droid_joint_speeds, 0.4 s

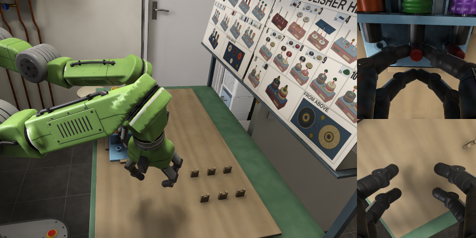R joints 19 -3 77 42 78 -143 75, 552 -272 140, 17 30 -94, 87 -49 0, 44, tips 18 -30 146, 18 30 147, -18 30 146, -18 -30 147. L joints -30 12 59 32 47 -130 -103, 525 -55 54, 0 1 -100, 100 0 0, 10, tips 19 12 146, 18 -13 146, -18 -4 146, -18 6 146. Torso joints 732. Base. Camera 461 -701 582, 25 80 -54, 97 -24 9

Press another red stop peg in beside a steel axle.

[0.00, -0.01, 0.01, 0.01, 0.00, 0.00, 0.00, 0.65, 0.000, 0.000, 0.000, 0.000, 0.000, 0.000, 0.000, 0.000, 0.000, 0.000, 0.000, 0.000, 0.00, -0.01, 0.01, 0.01, 0.00, -0.01, 0.01, 0.88, 0.000, 0.036, 0.013, 0.000, -0.044, 0.018, 0.000, -0.046, 0.023, 0.000, 0.045, 0.021, 0.001, 0.000, 0.000, 0.000]
